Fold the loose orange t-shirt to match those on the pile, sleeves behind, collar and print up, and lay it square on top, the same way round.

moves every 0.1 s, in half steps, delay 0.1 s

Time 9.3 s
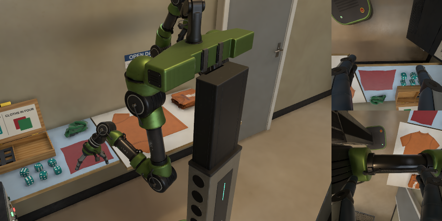C531 R530617600500600500427500568126t500425646i512574647m488574647e493638640 L405744525485598514411493454126t500575645i512426647m488426647e495723478

B521479485
B529470479
B535463474
B540458471
B544454468
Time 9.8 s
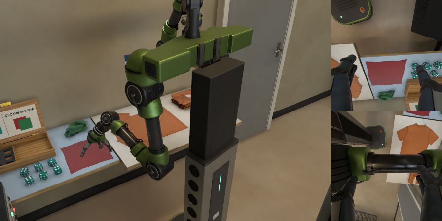C531 R536617620500600500432500573126t500425646i512574647m488574647e502639659 L406744554486598516408493460126t500575645i512426647m488426647e492723498

B546452466
B546452465
B545453466
B542456468
B538460472
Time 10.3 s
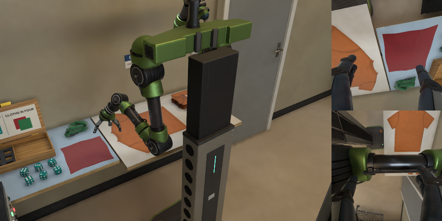C531 R550617654500600499441501581126t500425646i512574647m488574647e519638696 L412744604488598517404493472126t500575645i512426647m488426647e491723537

B533466476
B526473481
B518481486
B510490492
hold
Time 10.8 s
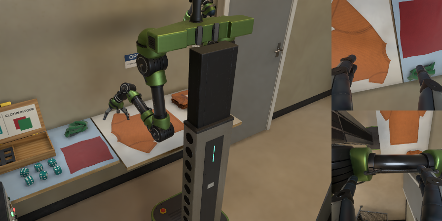C531 R561617674500600499447501585126t500425646i512574647m488574647e534638720 L419744634489598517402492479126t500575645i512426647m488426647e493722564

hold
hold
hold
hold
hold
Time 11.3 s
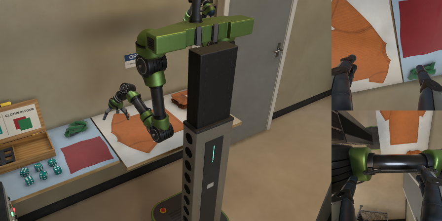C531 R560617672500600500448500585126t500425646i512574647m488574647e535638721 L419744633489598518402493479126t500575645i512426647m488426647e493723565

hold
hold
hold
hold
hold
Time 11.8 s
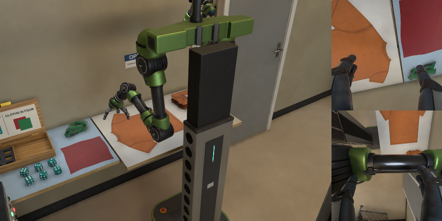C531 R560617673500600499448501585126t500425646i512574647m488574647e535638721 L419744634489598518402493479126t500575645i512426647m488426647e493723565

hold
hold
hold
R499500496497500502500
R495500493492502503500
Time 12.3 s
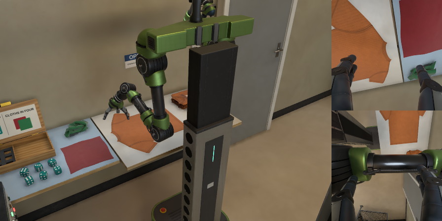C531 R560617673500600499448501585126t500425646i512574647m488574647e535638721 L419744634489598518402493479126t500575645i512426647m488426647e493723565

R493502493488504504500
R491502494483506504500
R487504495480506506500
R482504495475508510500
R477504494472510512500
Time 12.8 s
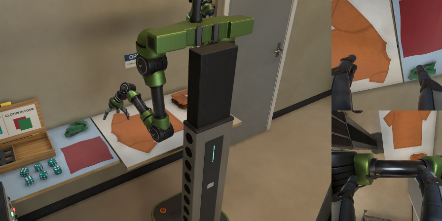C531 R558617672496599488450509586126t500425646i512574647m488574647e538642722 L419744634489598518402493479126t500575645i512426647m488426647e493723565

R473502497468514517500
R468500500465516519500
R465500505462518522500
R462500512460520523500
R460498516458524527500
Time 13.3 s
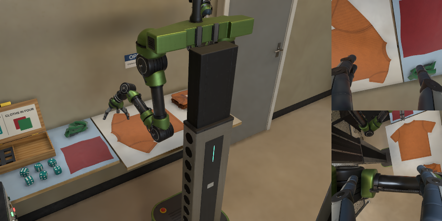C531 R550618672481591464458525587126t500425646i512574647m488574647e547653723 L419744634489598518402493479126t500575645i512426647m488426647e493723565

R460496516455526526500
R461496515453526523500
R465494509449522518500
R470490502444518514500
R474486491438514509500
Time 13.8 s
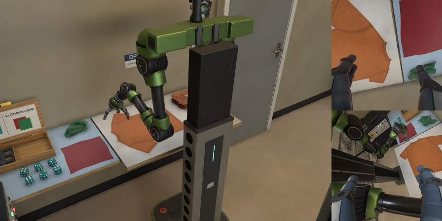C531 R541616675459569441467549580126t500425646i512574647m488574647e559670720 L419744634489598518402493479126t500575645i512426647m488426647e493723565

R477480484431510506500
R479476483426508502500
R480472489423506502500
R481470501422504500500
R480468514418504501500
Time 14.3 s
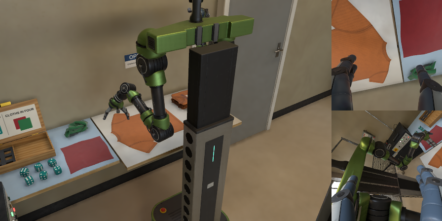C531 R536611673451528417470583546126t500425646i512574647m488574647e562690707 L419744634489598518402493479126t500575645i512426647m488426647e493723565

R479472526415506500500
R478476542414508499500
R477484555411508498500
R479494568410510497500
R480508577408512498500
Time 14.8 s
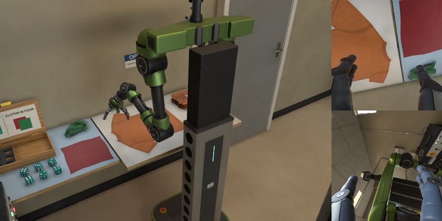C531 R531604681448473419471595487126t500425646i512574647m488574647e565709686 L419744634489598518402493479126t500575645i512426647m488426647e493723565

R481524589407514496500
R484542596407514496500
R487562601406516494500
R490582602405518493500
R491606599406522490500
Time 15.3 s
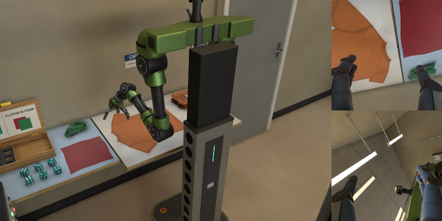C531 R527611704439431461469566431126t500425646i512574647m488574647e571722658 L419744634489598518402493479126t500575645i512426647m488426647e493723565

R488636596411536481500
R474674589426562456500
R464700578454586423500
R470706565480596394500
R490696553502594377500
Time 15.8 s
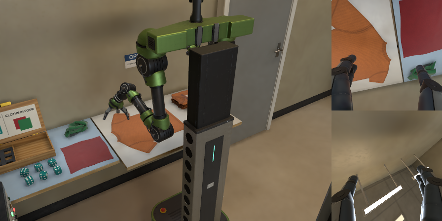C531 R522646726420448530448536422126t500425646i512574647m488574647e579724626 L419744634489598518402493479126t500575645i512426647m488426647e493723565

R521684544512590370500
R550668534517584367500
R578650521519578365500
R601624508520574364500
R618596494523570365500
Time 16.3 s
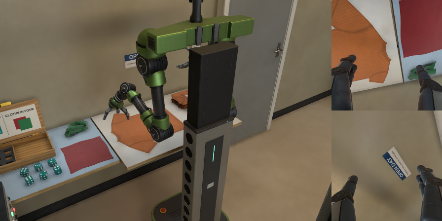C531 R531686736443519580473587460126t500425646i512574647m488574647e586720610 L419744634489598518402493479126t500575645i512426647m488426647e493723565

R631562485526568365500
R644524483526574375500
R646488494520578416500
R632476511511576473500
R608488525502566528500
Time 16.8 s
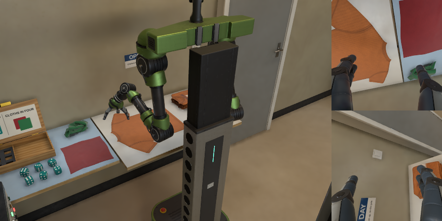C531 R559695734511526596535589472126t500425646i512574647m488574647e593715599 L419744634489598518402493479126t500575645i512426647m488426647e493723565

R582510534497558558500
R562532533490550570500
R544546528486544571500
R526556521480540570500
R510562515475536566500
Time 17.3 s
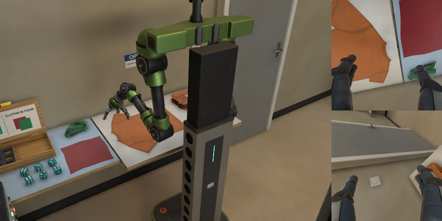C531 R579699740540542581484591461126t500425646i512574647m488574647e587720612 L419744634489598518402493479126t500575645i512426647m488426647e493723565

R495564511472530561500
R482562505471526557500
R471558501468522552500
R462552495467518547500
R455544492468512544500
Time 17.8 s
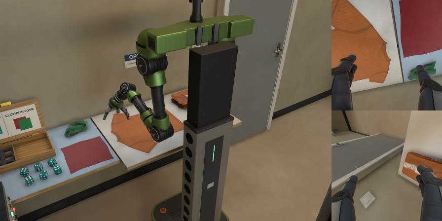C531 R576714741530573561439564453126t500425646i512574647m488574647e580724627 L419744634489598518402493479126t500575645i512426647m488426647e493723565

R452538487467510540500
R451530485467506537500
R451524483470504533500
R451518483472502529500
R455512480474502525500
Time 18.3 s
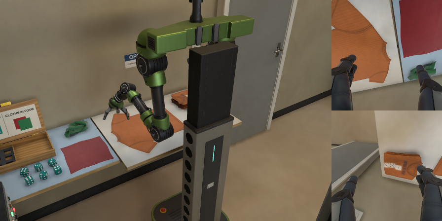C531 R566722738511590542423534446126t500425646i512574647m488574647e575724639 L419744634489598518402493479126t500575645i512426647m488426647e493723565

R457508481474500523500
R463506482478498520500
R467502484480498516500
R473500485485498513500
R479498488488498511500
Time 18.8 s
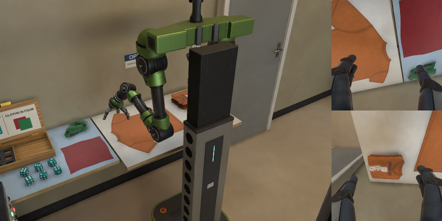C531 R555724734494597523419509442126t500425646i512574647m488574647e572724647 L419744634489598518402493479126t500575645i512426647m488426647e493723565

R485498489491498508500
R490498492493498505500
R494498495497500502500
R498498497498500501500
hold
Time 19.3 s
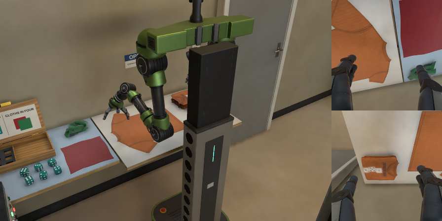C531 R552724732490598518419502441126t500425646i512574647m488574647e570723650 L419744634489598518402493479126t500575645i512426647m488426647e493723565

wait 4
R502498496
hold
hold
hold
R494516480499498498500t500504500i500496500m500496500 L516510491499500498500t500496500i500504500m500504500
R484534460496496498500t500507503i500495502m500495502 L531522486496498498500t500493503i500506502m500506502
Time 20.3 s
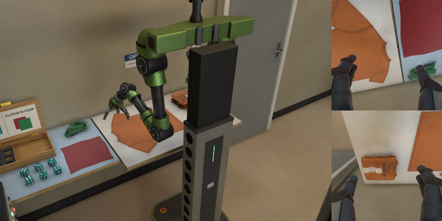C531 R552724732489598518419502441126t500425646i512574647m488574647e571723650 L419744634489598518402493479126t500575645i512426647m488426647e493723565

R478548444496496498500t500503500i500498500m500498500 L545532481496498498500t500497500i500503500m500503500
R476550441496496498500t500507499i500493499m500493499 L547532480496498498500t500496499i500504499m500504499
R477552443496496498500t500505500i500498500m500498500 L547534480495498496500t500493498i500503499m500503499
R476552444496494498500t500513503i500490502m500490502 L545534481495498496500t500494499i500506499m500506499
R476552444496494498500t500503499i500496499m500496499 L545534481495498496500t500496500
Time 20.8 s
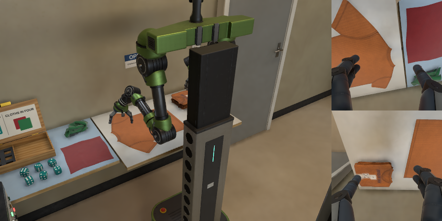C531 R548733722491598515421502439115t500434646i512566647m488566647e575724639 L427750630490598515403494478117t500567646i512433647m488433647e496721558

R477552443496494498500t500507498i500491499m500491499 L545532481495498496500t500495500i500508500m500508500
R477552443496496498500t500505497i500493498m500493498 L547532480495498496500t500495500
R477552443496496498500t500509499i500490499m500490499 L545534481495498496500t500492500i500509500m500509500
R478550444496496498500t500505500i500499500m500499500 L545534481497498495500t500495500i500505500m500505500
R478552444495494496500t500511501i500492501m500492501 L546534483497498495500t500492500i500508500m500508500
